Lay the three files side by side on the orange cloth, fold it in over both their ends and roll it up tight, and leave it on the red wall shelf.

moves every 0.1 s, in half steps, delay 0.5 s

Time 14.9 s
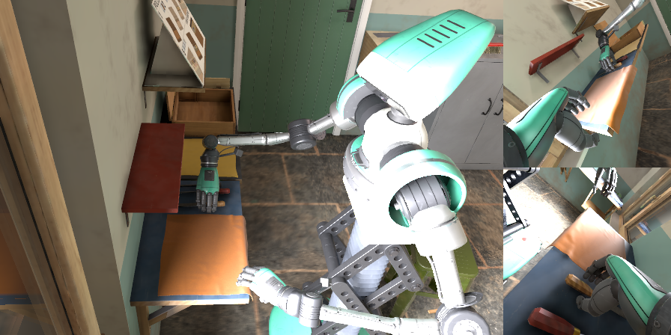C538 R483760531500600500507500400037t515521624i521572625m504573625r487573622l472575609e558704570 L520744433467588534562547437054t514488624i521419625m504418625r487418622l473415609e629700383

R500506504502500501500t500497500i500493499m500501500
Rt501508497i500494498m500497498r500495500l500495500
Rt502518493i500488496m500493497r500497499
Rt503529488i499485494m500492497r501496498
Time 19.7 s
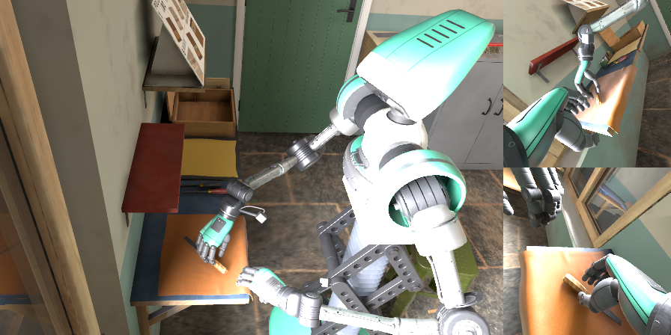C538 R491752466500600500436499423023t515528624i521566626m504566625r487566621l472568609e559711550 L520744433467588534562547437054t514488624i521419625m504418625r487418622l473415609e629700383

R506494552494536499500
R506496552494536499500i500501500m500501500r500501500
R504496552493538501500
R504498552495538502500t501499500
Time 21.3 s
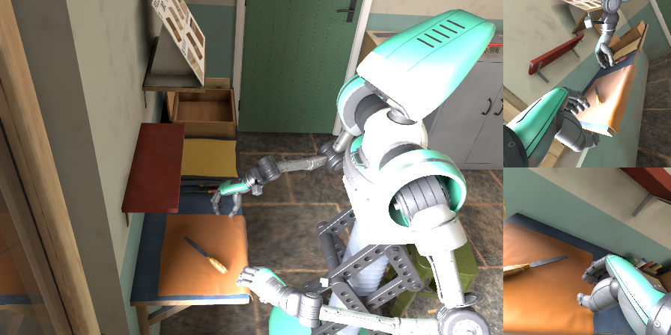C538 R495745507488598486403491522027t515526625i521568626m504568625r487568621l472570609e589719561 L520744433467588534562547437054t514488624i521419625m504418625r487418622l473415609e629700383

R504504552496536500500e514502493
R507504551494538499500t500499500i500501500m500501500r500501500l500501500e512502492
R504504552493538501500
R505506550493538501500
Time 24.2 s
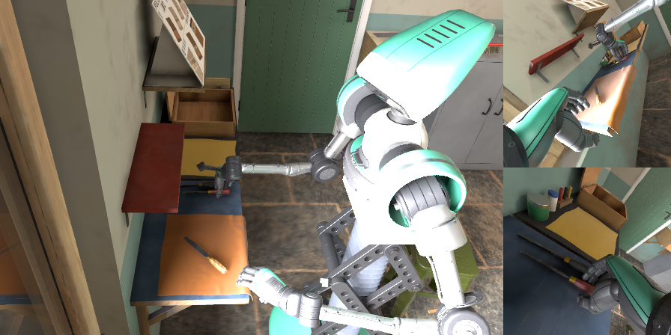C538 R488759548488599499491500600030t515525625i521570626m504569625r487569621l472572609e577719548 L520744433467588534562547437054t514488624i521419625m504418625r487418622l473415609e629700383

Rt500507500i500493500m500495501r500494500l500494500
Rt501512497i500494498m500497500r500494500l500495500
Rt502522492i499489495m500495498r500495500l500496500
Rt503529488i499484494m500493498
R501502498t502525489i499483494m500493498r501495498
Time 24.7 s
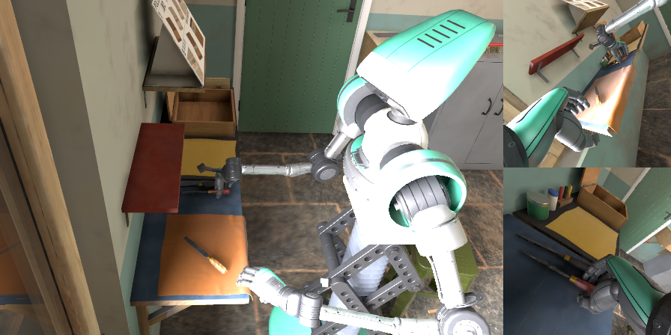C538 R488760548488599500491499600029t515525625i521569626m504568624r487569621l472571609e577719548 L520744433467588534562547437054t514488624i521419625m504418625r487418622l473415609e629700383

R501482498r501495498
R501464498t502524490i499482494m500493498r501495498
R500466500t500517494i500486496m500496499r501497499
R502484501t500516495
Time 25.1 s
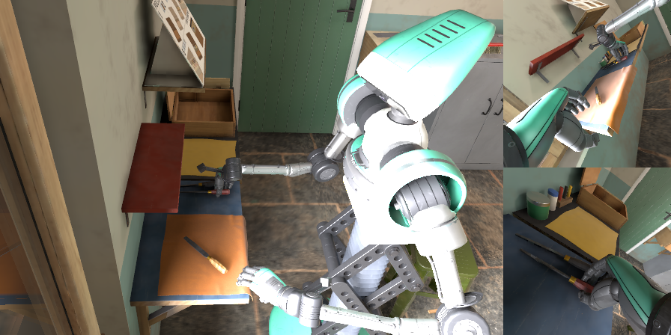C538 R488760548488599500491499600015t516533624i521563625m504564624r487562622l472563609e577719548 L520744433467588534562547437054t514488624i521419625m504418625r487418622l473415609e629700383

Rt500519493i500485495
Rt500523491i499484494m501495498
R500498500500498500500t501526489i499484494m501495498
R500486496500484500500
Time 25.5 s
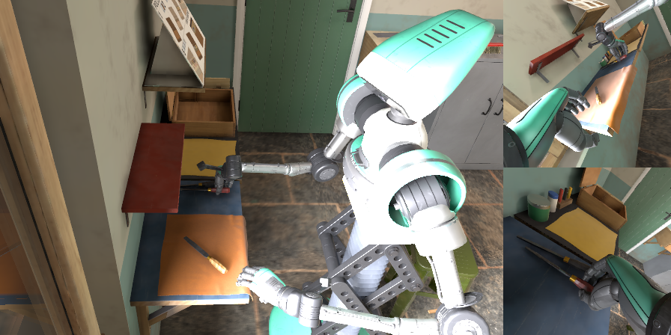C538 R488756548488599499491500600014t516535623i520564625m504563624r487561621l472561609e577719548 L520744433467588534562547437054t514488624i521419625m504418625r487418622l473415609e629700383

R499474491500470500500
R499468487500464500500
R497470481500462500500
R497476477502462501500e510496528
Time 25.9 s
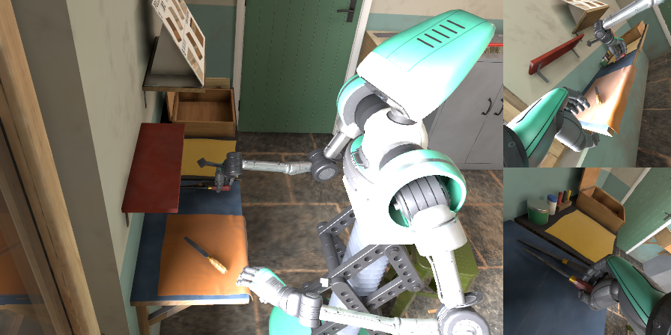C538 R488755548488599499491500600014t516533624i521563625m504562624r488561621l472561609e577719548 L520744433467588534562547437054t514488624i521419625m504418625r487418622l473415609e629700383

R496480472501462503500e508496527
R495482470499464502500
R495484470500464500500t500522491i499485494r500497499
R494486467500462500500t499517494i499488496m500497499r500498499
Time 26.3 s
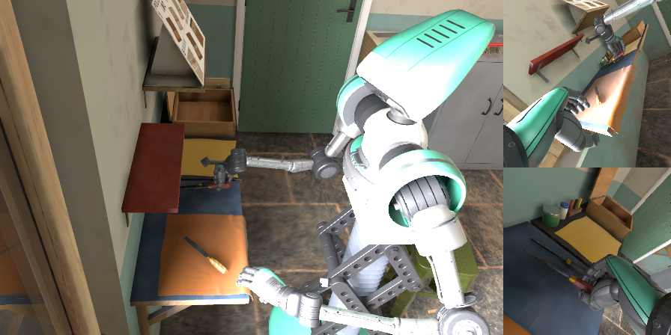C538 R488750546489599497474500597014t516534624i521563625m504562624r488561621l472561609e579719551 L520744433467588534562547437054t514488624i521419625m504418625r487418622l473415609e629700383

R494490467500462500500
R494492467500464500500i500488496
R494492467500464500500
R494492467500462500500
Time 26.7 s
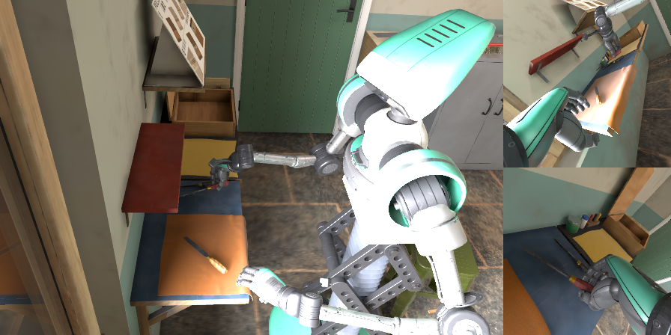C538 R487746541489599494449500586014t516534624i521563625m504562624r488561621l472561609e580719556 L520744433467588534562547437054t514488624i521419625m504418625r487418622l473415609e629700383

R494492467500462500500
R494494467499464502500
R493496466499464502500
R495496465500462500500
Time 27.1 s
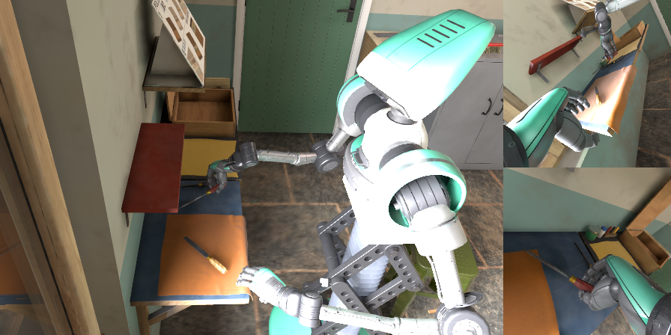C538 R486744534492599492428500569014t516533624i521563625m504563624r488561621l472561609e580718559 L520744433467588534562547437054t514488624i521419625m504418625r487418622l473415609e629700383

R494496467500462500500t500519493e485488520
R494498467500464500500t499517494
R493498466500464500500t500520492i499487495m500496498
R493498465500462500500t499518494i499488496m500496499
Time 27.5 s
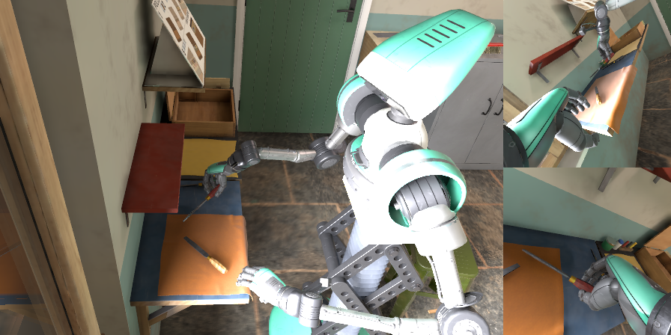C538 R484743527494599490412500547014t516533624i521563625m504563624r488561621l472561609e580717563 L520744433467588534562547437054t514488624i521419625m504418625r487418622l473415609e629700383

R493498466499462502500t500518493
R494500467499464502500t500521492i499486496
R494500467500464500500t501524491i499485495m500495498r500497499
R493500465500464500500t501525490i500484494m500494498
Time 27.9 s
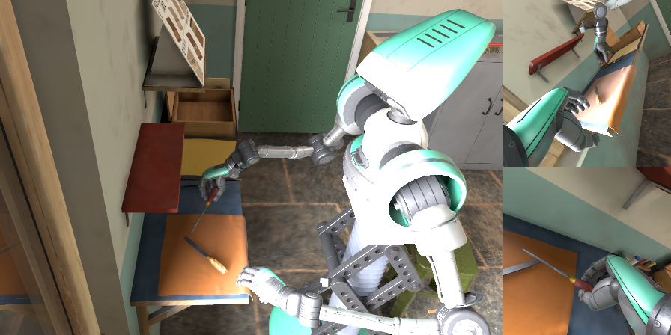C538 R483742520497599489402500522014t516533624i521563625m504563624r488561621l472561609e577715566 L520744433467588534562547437054t514488624i521419625m504418625r487418622l473415609e629700383

R493502465500462500500t501526489i500482493m501492497l500498500
R495502465500462500500
R493502466500464500500
R493502466500464500500t500523491i499485495m500494498
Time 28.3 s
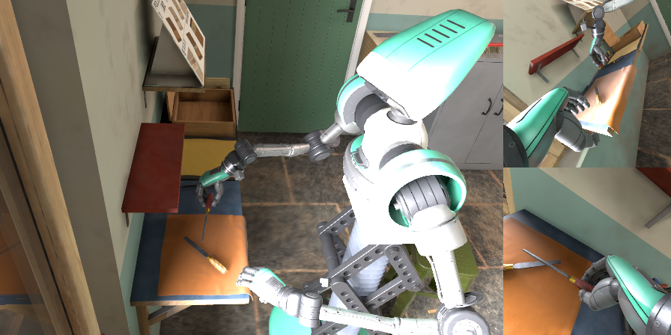C538 R482742512500599488400500495014t515534624i521563625m504563625r488561621l472561609e573713568 L520744433467588534562547437054t514488624i521419625m504418625r487418622l473415609e629700383

R493504466500464500500t501525490i499484494
R493504466500462500500t501527489i499483494m500493498
R493506466500462500500t501524491i499485495m500494498
R492508468500464500500t501527489i498483494m500493497
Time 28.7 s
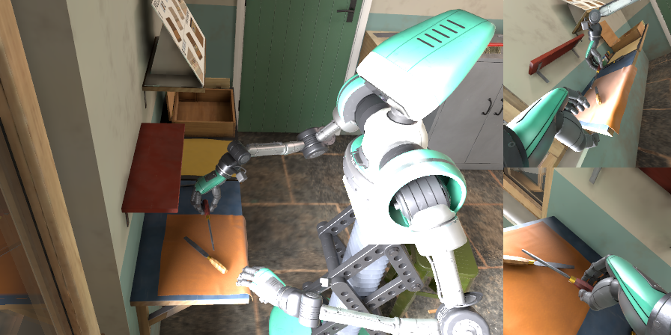C538 R480743505504599489405500468014t515534624i522562625m505562624r487561621l472560609e568711568 L520744433467588534562547437054t514488624i521419625m504418625r487418622l473415609e629700383

R491510470500464500500
R492514479497464501500t501526489
R491520492499466502500
R494530499500478500500
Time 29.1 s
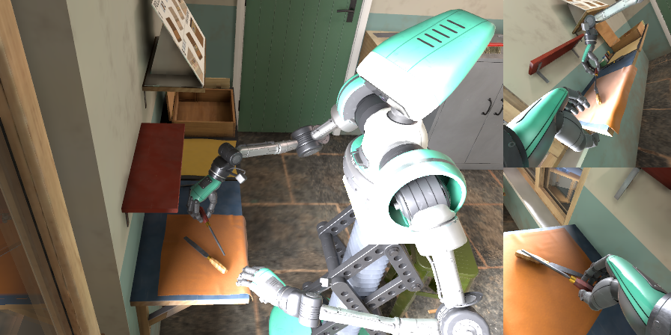C538 R479744498507599491417500444014t515534624i522562625m504562625r487561621l472559609e562708566 L520744433467588534562547437054t514488624i521419625m504418625r487418622l473415609e629700383

R497538501
R500542500t500523491i500484494m500494498
R497540497t499518494i500487496m500495499r500498499
R489534489
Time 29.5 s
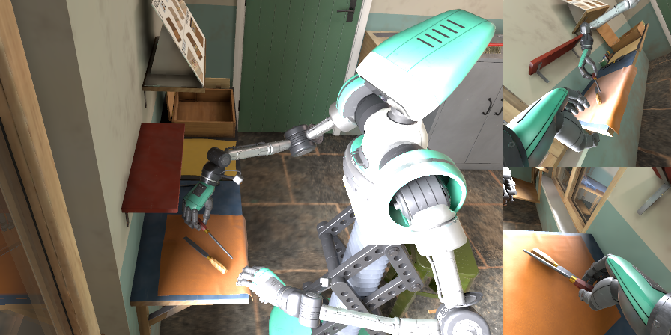C538 R477746492509599492435500424014t515534624i520563626m504562625r487561621l472559609e556705562 L520744433467588534562547437054t514488624i521419625m504418625r487418622l473415609e629700383

R483528484t500514496i500490497m501496499
R488516488t500505498i500497499m500499499r500499500
Rt501501500i500501500m500501500r501500500l500501500
Rt501500499i500503500m500502500r500501500l500502500
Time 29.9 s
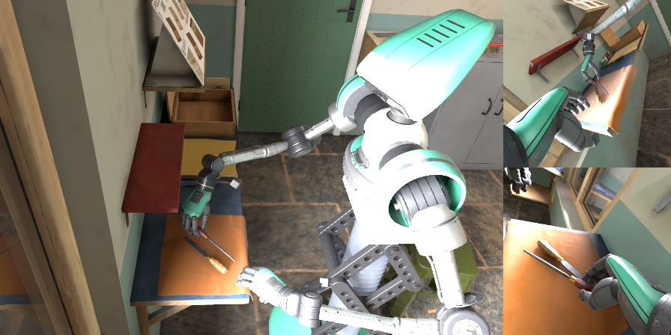C538 R476753492510599493443500418014t515534624i520563626m504562625r487561621l472559609e554705559 L520744433467588534562547437054t514488624i521419625m504418625r487418622l473415609e629700383

Rt501500499i500504500m500503500r500502500l500503500
Rt500499499i500504500m500503500r500503500l500503500
Ri500504500m500504500r500503500l500503500
Rt500499500i500504500
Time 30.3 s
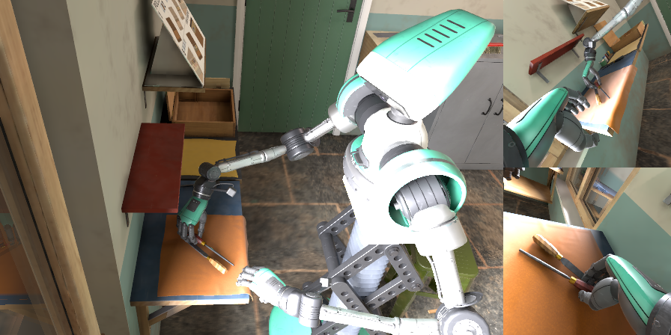C538 R474759489510599493443500418015t514532624i521561625m504562625r487562621l472559609e553705555 L520744433467588534562547437054t514488624i521419625m504418625r487418622l473415609e629700383

R500496500i499504501
R502472501m499502501
R503446508500498500500t500498500i500504501m500502500r500501500l500501500
R506434533501488503500t500497500i500501500m500500501r500502500l500505500
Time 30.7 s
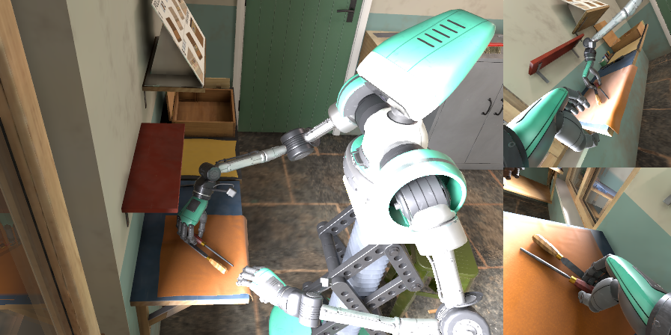C538 R474759489510599493443500418019t515530624i521564625m504564624r487563621l472562609e553705555 L520744433467588533562547437054t514488624i521419625m504418625r487418622l473415609e629700383

R508438562502478505500t500496500m500501500r500503500l500508500
R510458589504474506500t500497501i500499500
R511480602502472505500t500496501i501501500m500502500r500504500l501505500
R511496607502472505500
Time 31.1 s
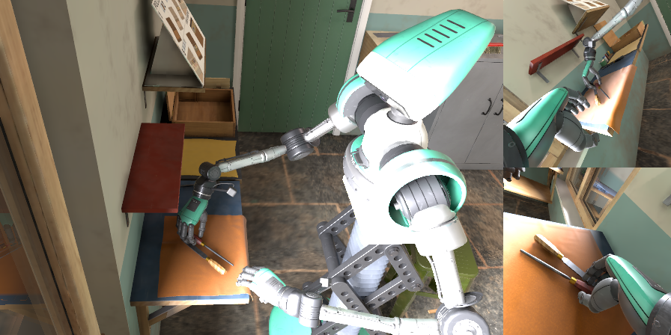C538 R474757489510599493443500418023t515529624i520568626m504567625r487565621l472564609e553705556 L520744433467588534562547437054t514488624i521419625m504418625r487418622l473415609e629700383

R511504607502472505500m500502500l500502500
R511508607504472506500t500498500i500502500m500502500r500502501l500502500
R511512607504472506500
R510514604505474504500t500497500i500503500m500503501r500503500l500502500
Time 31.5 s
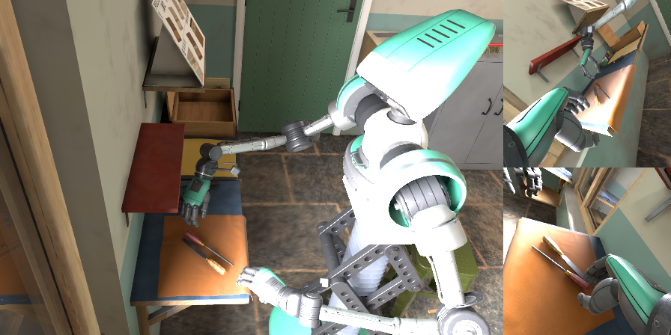C538 R475745501507600496454499411028t515526624i520569626m504568625r487568621l472571609e553702565 L520744433467588534562547437054t514488624i521419625m504418625r487418622l473415609e629700383

R510514595503476503500m500502500
R506508563501484503500r500501500
R504504528502492501500
hold
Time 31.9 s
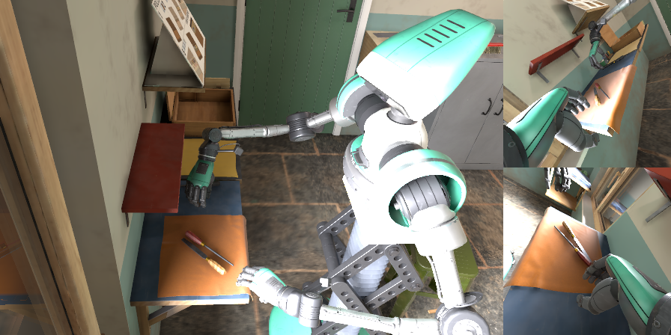C538 R478745523503600498473499404033t515523625i521571626m504571625r487571621l472574609e557699576 L520744433467588534562547437054t514488624i521419625m504418625r487418622l473415609e629700383

hold
hold
hold
R497500523500492500500
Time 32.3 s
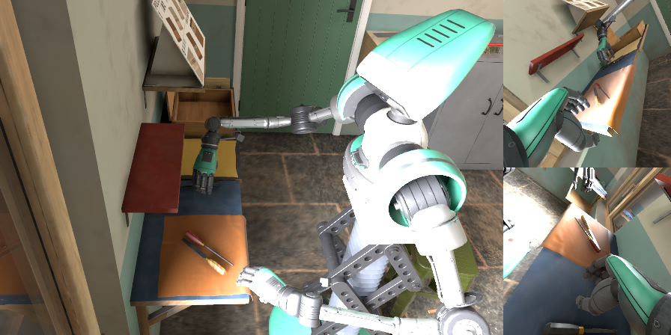C538 R480748542500600499489499401038t515520625i521573626m504573625r487574621l472575609e560696582 L520744433467588534562547437054t514488624i521419625m504418625r487418622l473415609e629700383

R494502545500482500500
R491508557500478500500
R491518553500478500500
R493530543500480500500
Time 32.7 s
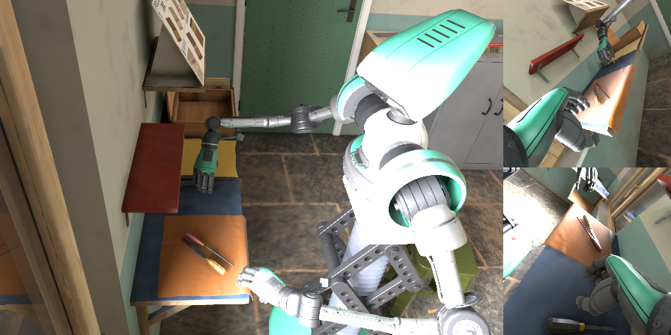C538 R480748543500600500490500401038t515520625i521574626m504573625r487574622l472575609e560696582 L520744433467588534562547437054t514488624i521419625m504418625r487418622l473415609e629700383

R495538533502482501500
R499536517502488501500
R499528506
R500526500
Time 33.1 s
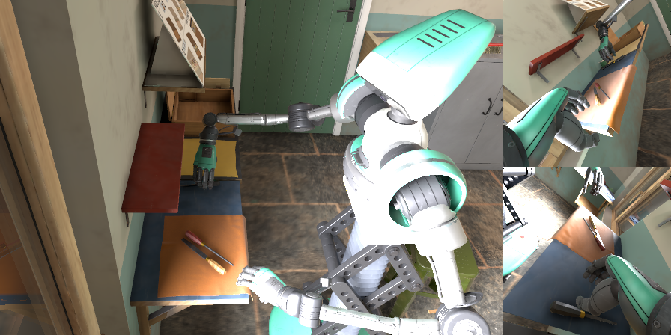C538 R479749550500600500500500400038t515520625i521574626m504573625r487574622l472575609e557694582 L520744433467588534562547437054t514488624i521419625m504418625r487418622l473415609e629700383

R500524500
R500514500
hold
Rt500507500i500493500m500495500r500494500l500495500
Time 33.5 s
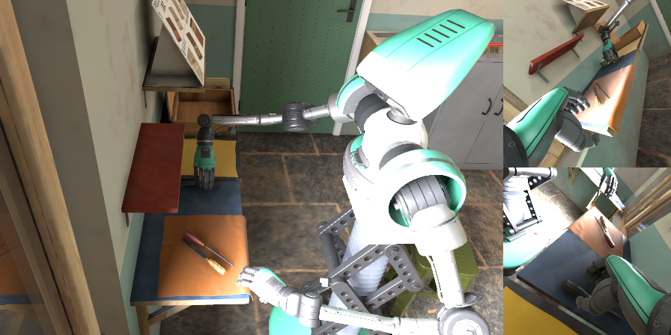C538 R478756557500600500513500401038t515520625i521574626m504573625r487574622l472575609e552692578 L520744433467588534562547437054t514488624i521419625m504418625r487418622l473415609e629700383

Rt500513500i500488500m500489500r500488500l500489500
Rt500513500i500486500m500488500r500487500l500488500
Ri499491499r500494500
R500508504t501512496i499490497m500497499r500495500l500494500
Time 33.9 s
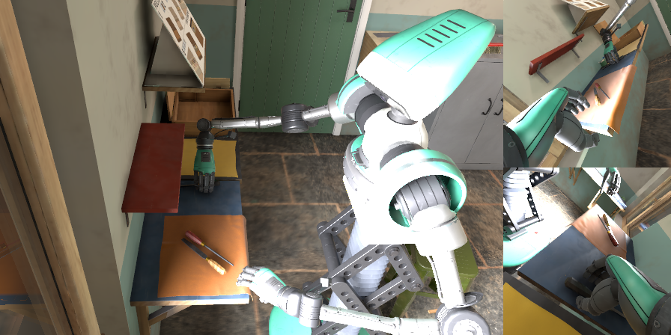C538 R478760557500600500513500401038t515520625i521574626m504573625r487574622l472575609e551692577 L520744433467588534562547437054t514488624i521419625m504418625r487418622l473415609e629700383

Rt502522491i499486495m501495497r500496500l500496500
Rt503529487i499483494m501493496
Rt503527489m501492497r501494498
R501494503r501493497
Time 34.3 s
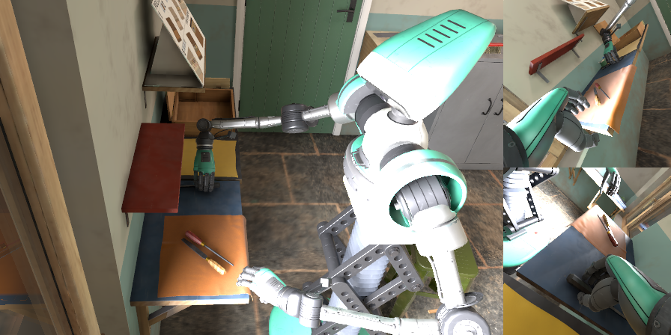C538 R478759556500600499513499401020t515530625i522567627m504564625r487564622l472566609e551692576 L520744433467588534562547437054t514488624i521419625m504418625r487418622l473415609e629700383

R501472503
R500462500r501495498
R502476501r500497499
R503492499
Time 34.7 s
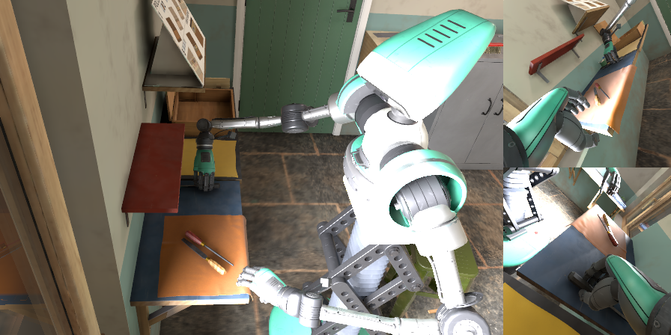C538 R478760557500600499513499401014t515534624i521564626m504562625r487560623l472560609e550692576 L520744433467588534562547437054t514488624i521419625m504418625r487418622l473415609e629700383

R500498500
hold
R504484486500506500500t501526489
R512454462500516500500
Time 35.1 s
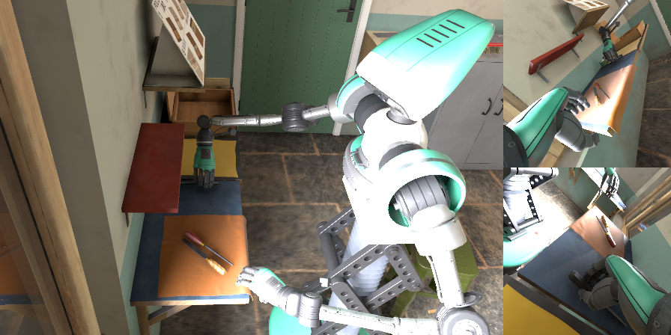C538 R478755557500600500513500401013t516534624i521563626m504562625r488557621l472560609e552692579 L520744433467588534562547437054t514488624i521419625m504418625r487418622l473415609e629700383

R522440438500524500500
R530450415498528499500e543514527
R532468403498530499500t500525489
R532480399498528499500
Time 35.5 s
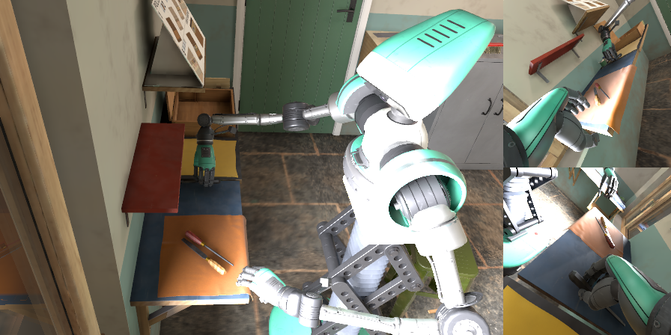C538 R478754557500600500513500401013t516534624i521564626m504562625r487557621l472560609e552692579 L520744433467588534562547437054t514488624i521419625m504418625r487418622l473415609e629700383

R530488398498528499500
R530494398497528501500
R532498399497528501500
R532500399498528499500
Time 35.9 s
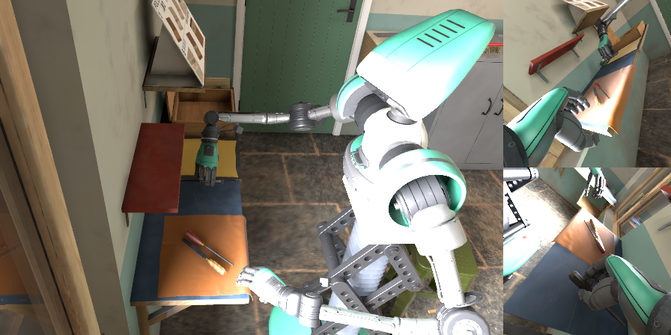C538 R482745545500600501498501400013t516534624i521564626m504562625r487557621l472560609e559694584 L520744433467588534562547437054t514488624i521419625m504418625r487418622l473415609e629700383

R530502398498530499500
R528506397497530501500
R528510397497528501500
R528510399500528500500t499524490m500492496
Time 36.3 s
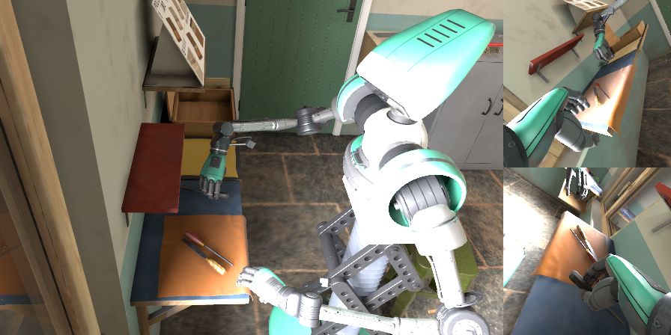C538 R488742524500600501477501403013t516534624i521564626m504562625r487557621l472560609e565699583 L520744433467588534562547437054t514488624i521419625m504418625r487418622l473415609e629700383

R527514401500528500500
R525522400500530500500
R518530423500522500500
R509536463499512502500
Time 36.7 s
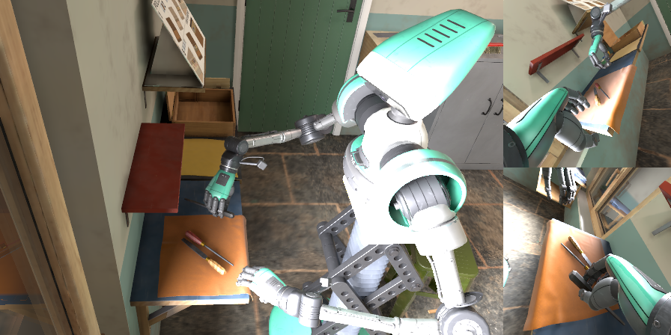C538 R494743502500600500457500410013t516534624i521564626m504562625r487557621l472560609e566705577 L520744433467588534562547437054t514488624i521419625m504418625r487418622l473415609e629700383

R501542492
R496544498
R488540493
R481530483
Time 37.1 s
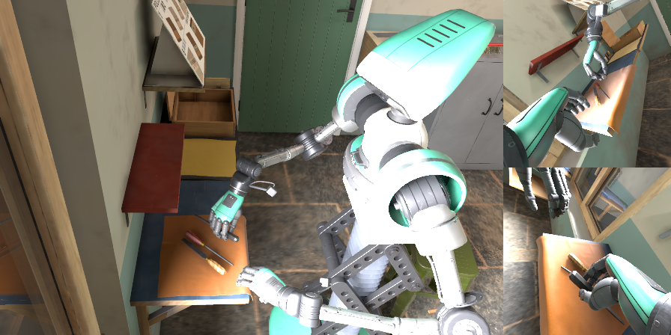C538 R499746481500600500439500420013t515534624i521563626m504562625r487557621l472560609e567712563 L520744433467588533562547437054t514488624i521419625m504418625r487418622l473415609e629700383

R482518481t499513496i500492498m500496499r500499500
R491508490t499500500i500499500m500500501r500501500
R498508499t500499500i500501500m500502501l500501500
Ri500503500m500504501r500502500l500502500
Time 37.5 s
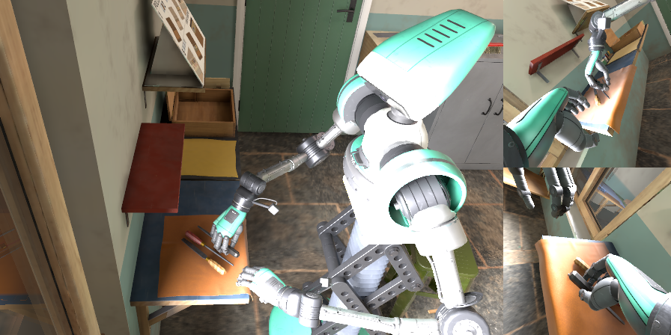C538 R500755476500600500435500424013t515534624i521563626m504562625r487557621l472560609e569714559 L520744433467588533562547437054t514488624i521419625m504418625r487418622l473415609e629700383

Rt500500499i500503500m500505501r500503500l500503500
Rt499500499i500504500m500506502r500504500l500504500
Ri500501500m500507503
Rm500508503
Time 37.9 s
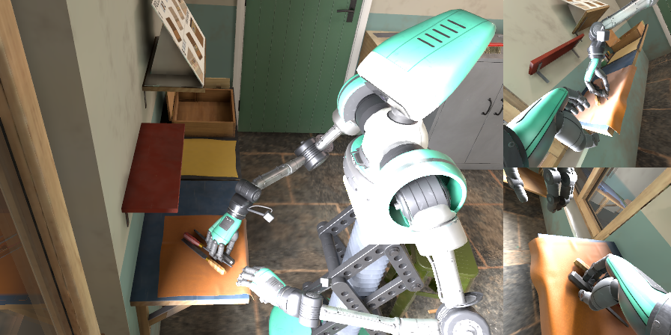C538 R497758473499600500435499424015t515532624i521563626m504560624r487557621l472560609e567714555 L520744433467588534562547437054t514488624i521419625m504418625r487418622l473415609e629700383

R501488503m500510504
R503462503m499510504
R496444509501508498500t500499500i500501500m499509502r500501500l500501500
R486444518500520500500t500497501m500499500r500506500l500506500
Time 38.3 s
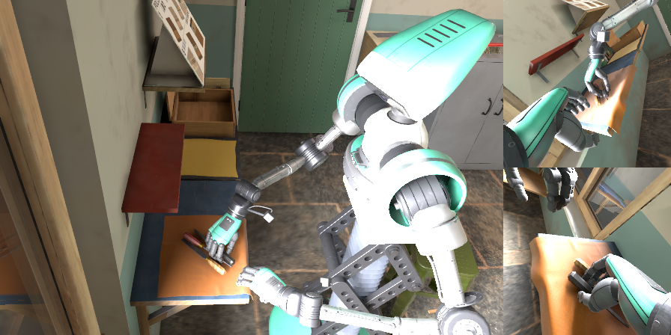C538 R497759473499600500435499424019t516529624i521566626m504560623r487560621l472563609e567714555 L520744433467588534562547437054t514488624i521419625m504418625r487418622l473415609e629700383

R475456528498530499500t500496501i500502500m500498499r500507500l500507500
R465472535498534499500
R459484541500536500500t500497500i500502500m500500499r500504500l500503500
R456490542500536500500
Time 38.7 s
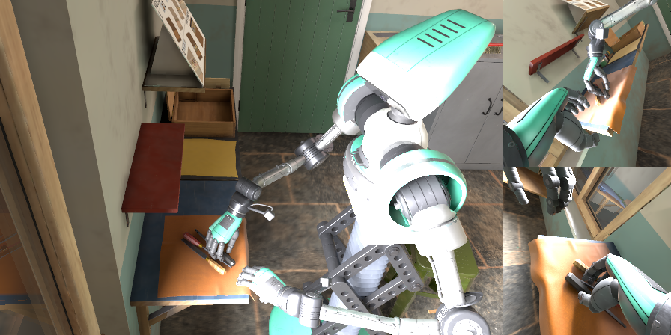C538 R497756473499600500435500424023t515529624i521566626m504569626r487562621l472564609e567714556 L520744433467588534562547437054t514488624i521419625m504418625r487418622l473415609e629700383

R455494544500534500500t500497500i500502500m500502500r500502500l501502500
R455496544500534500500
R458498543500534500500t500497500i500503500m500502500r500502500l500503500
R458500543499536502500
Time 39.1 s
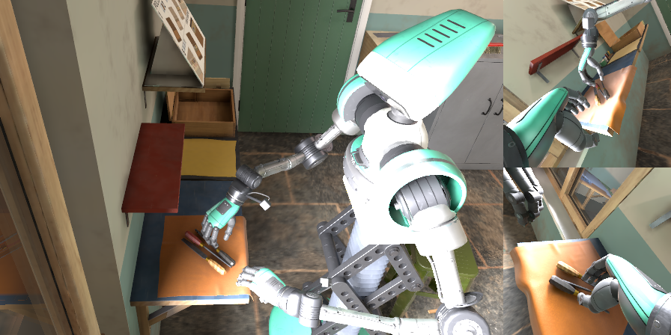C538 R492746478500600499422499437027t515526624i521568626m504569626r487568621l472571609e566713556 L520744433467588534562547437054t514488624i521419625m504418625r487418622l473415609e629700383

R456502542501536503500t500497500i500503500m500503500r501503500l500503500
R456502542500534500500
R456502542500534500500t500497500i500502500m500503500r500503500l500502500
R455504544499536502500
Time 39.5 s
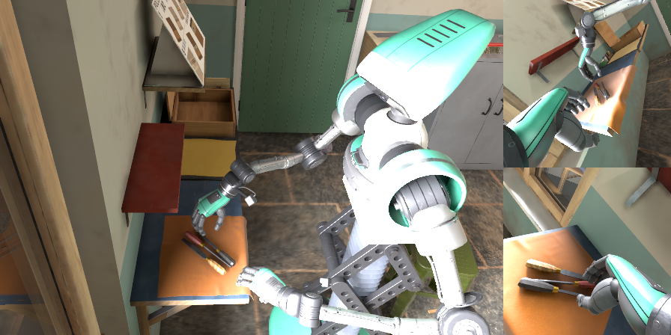C538 R483745488500600500409500459032t515523624i521570626m504571625r487571621l473573609e566713555 L520744433467588534562547437054t514488624i521419625m504418625r487418622l473415609e629700383

R456506542499536502500t500498500i500502500m500502500r500502500l500502500
R456506542500534500500e473486497
R457504540502534501500t501498500i500503500m500502500r500502500l500503500e468480504
R458506543502534501500e473482497
